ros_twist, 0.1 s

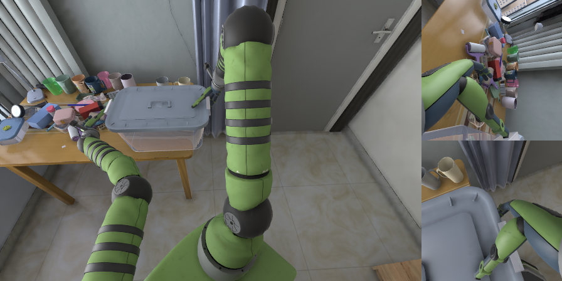R 548 -560 182, 32 61 -72, 15 -79 -60, 118, tips 15 -29 140, 23 111 143, 6 110 144. L 894 -195 168, 59 -81 -3, -66 -50 56, 118, tips 16 28 141, 23 -110 144, 6 -110 144. Camera 23 -58 806, 42 -47 -78, -74 -67 0

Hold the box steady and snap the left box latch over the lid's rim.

right_twist: {linear: {x: 0.000, y: 0.000, z: 0.000}, angular: {x: 0.00, y: 0.00, z: 0.00}}
right_gripper: {position: 0.110}
right_thumb: {thumb_x: -0.007, thumb_y: 0.006, thumb_z: 0.012}
right_index: {index_x: 0.000, index_y: 0.000, index_z: 0.000}
right_middle: {middle_x: 0.000, middle_y: 0.000, middle_z: 0.000}
left_twist: {linear: {x: -0.020, y: -0.015, z: 0.005}, angular: {x: 0.00, y: 0.00, z: 0.00}}
left_gripper: {position: 0.118}
left_thumb: {thumb_x: 0.000, thumb_y: 0.000, thumb_z: 0.000}
left_index: {index_x: 0.000, index_y: 0.000, index_z: 0.000}
left_middle: {middle_x: 0.000, middle_y: 0.000, middle_z: 0.000}
